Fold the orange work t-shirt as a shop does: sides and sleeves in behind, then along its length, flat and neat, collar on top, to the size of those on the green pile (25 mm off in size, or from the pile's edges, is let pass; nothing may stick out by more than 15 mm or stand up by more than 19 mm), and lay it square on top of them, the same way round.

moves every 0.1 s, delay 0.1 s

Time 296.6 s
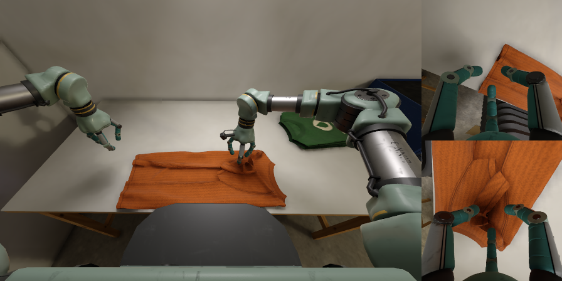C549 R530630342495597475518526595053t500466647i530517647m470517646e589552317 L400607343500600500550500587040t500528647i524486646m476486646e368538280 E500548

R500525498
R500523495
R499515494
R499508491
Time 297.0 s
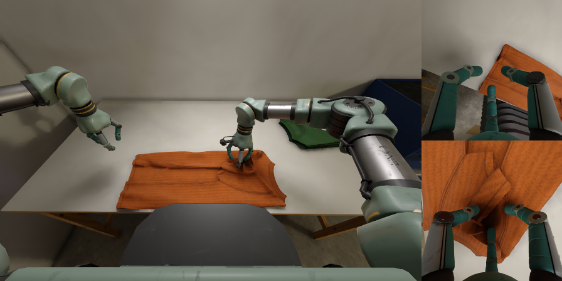C549 R530638341495596474517526595053t500466647i530517647m470517646e587557317 L400607343500600500550500587040t500528647i524486646m476486646e368538280 E500548

R499502488
R498500486
R498500485
R498500484
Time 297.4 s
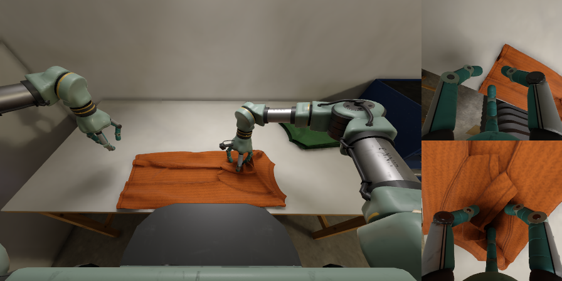C549 R530640338495597474517526595053t500466647i530517647m470517646e588559317 L400607343500600500550500587040t500528647i524486646m476486646e368538280 E500548

R498500483
R497499482
R497499482
R497499481
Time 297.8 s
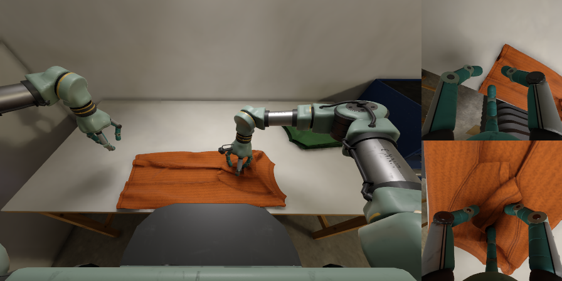C549 R528640333495597474517526595053t500466647i530517647m470517646e590559316 L400607343500600500550500587040t500528647i524486646m476486646e368538280 E500548

R497499481
R497499480
R497499480
R497499480
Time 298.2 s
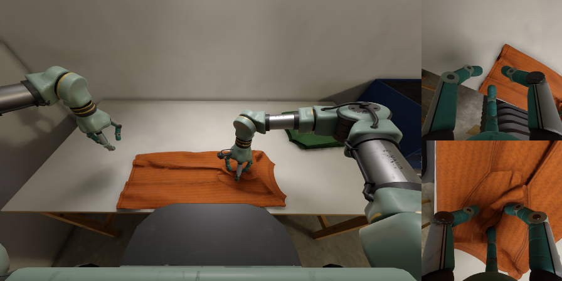C549 R527640327495597474517526595053t500466647i530517647m470517646e591560316 L400607343500600500550500587040t500528647i524486646m476486646e368538280 E500548

R497499480
R497499480
R497499480
R497499480
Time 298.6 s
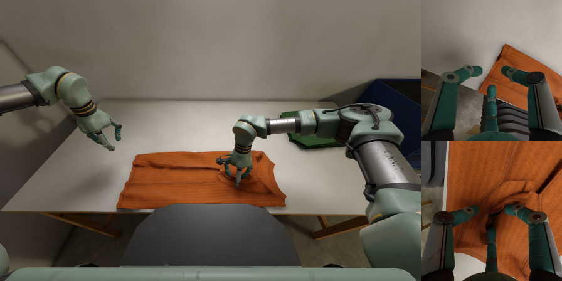C549 R526640321495597474517526595053t500466647i530517647m470517646e592561315 L400607343500600500550500587040t500528647i524486646m476486646e368538280 E500548

R497499481
R497499482
R497499483
R497498483
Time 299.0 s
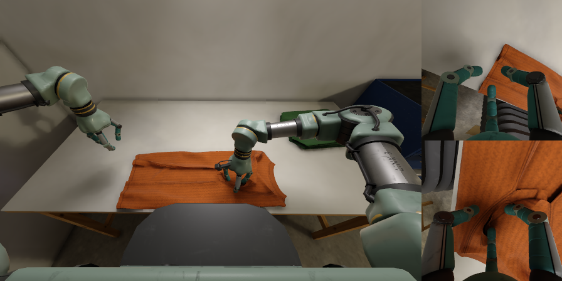C549 R525640315495597474517526595053t500466647i530517647m470517646e593561315 L400607343500600500550500587040t500528647i524486646m476486646e368538280 E500548

R498497484
R498495485
R498494487
R498494489
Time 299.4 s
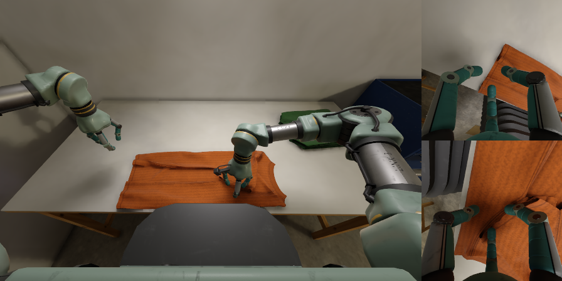C549 R524639310495597474517526595053t500466647i530517647m470517646e593562315 L400607343500600500550500587040t500528647i524486646m476486646e368538281 E500548

R499495492
hold
hold
hold
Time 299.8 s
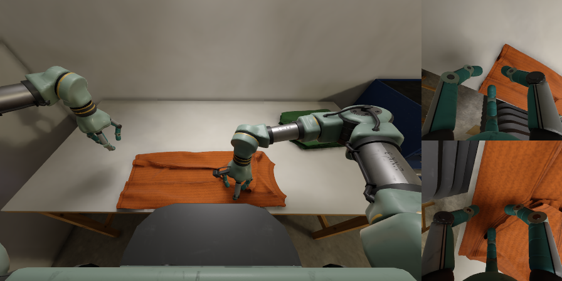C549 R523638308495597474517526595053t500466647i530517647m470517646e593562315 L400607343500600500550500587040t500528647i524486646m476486646e368538281 E500548

R499493498501503499500t500503500i497498500m503499500 L502499499500499500500
R496488497502507498500t500504499i494497498m505498499 L502500500501497500500
R493482497504510497500t500503500i497498500m502499500 L503501500502496500500
R492480496504512497500t500504499i494497498m505497499 L503501500502495500500t500499500
R491479497505514497500t500500501i501500501m500500501 L504501500502494500500
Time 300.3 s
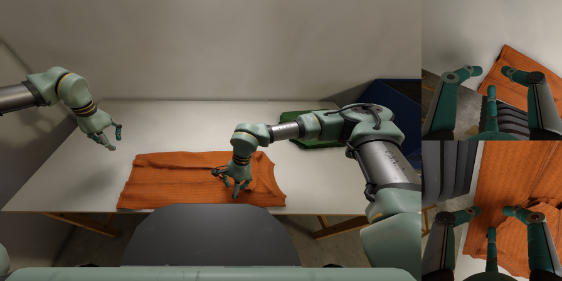C549 R522635307495597476523524594045t500469646i526515646m473516646e592560315 L400608343500600501548499588040t500528647i524486646m476486646e368538281 E500548

R490479496504515497500t500499500 L504501501502493500500
R488479497505516496500 L505502501502493499500
R486480497505516496500i501501500 L505502501502493499500
R484482498505518496500 L504502501503492499500
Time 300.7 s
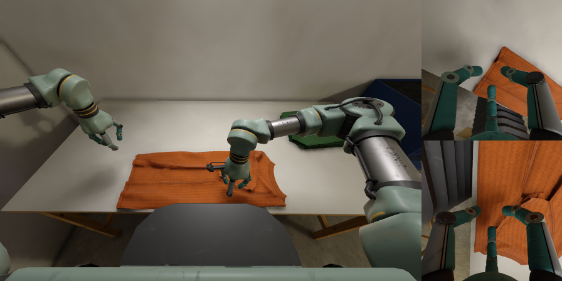C549 R518629307496598482539518590045t500469646i526515647m474515647e590557317 L402609344500600503541497591040t500527647i524486646m476486646e367539281 E500548

R483485498504520497500 L504502501503492500500t500499500m501500500
R482486498503521497500e484503506 L505503501503492500500t500499500
R481487499503522498500e482504506 L506503501503492499500t500500499e502504504
R480487499502523498500 L506502502503492499500t500501500e500505501
